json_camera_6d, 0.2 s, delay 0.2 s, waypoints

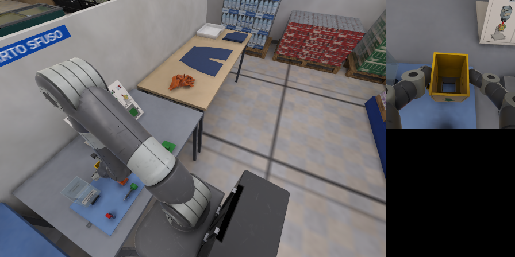R -486 201 840, -69 13 71, 44 -71 56, 44, tips 0 -36 176, 30 119 161, 0 32 178, -30 119 161. Camera 909, 0 -62 -79
{"arm": {"position": [-0.486, 0.201, 0.840], "rotation": [-0.579, -0.695, -0.426, 0.439, -0.706, 0.555], "gripper": 0.044, "thumb": [0.000, -0.036, 0.176], "index": [0.030, 0.119, 0.161], "middle": [0.000, 0.032, 0.178], "ring": [-0.030, 0.119, 0.161]}}

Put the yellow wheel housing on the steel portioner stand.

{"arm": {"position": [-0.468, 0.124, 0.809], "rotation": [-0.579, -0.696, -0.426, 0.440, -0.706, 0.555], "gripper": 0.029, "thumb": [0.000, -0.026, 0.173], "index": [0.030, 0.106, 0.170], "middle": [0.000, 0.016, 0.174], "ring": [-0.030, 0.106, 0.170]}}
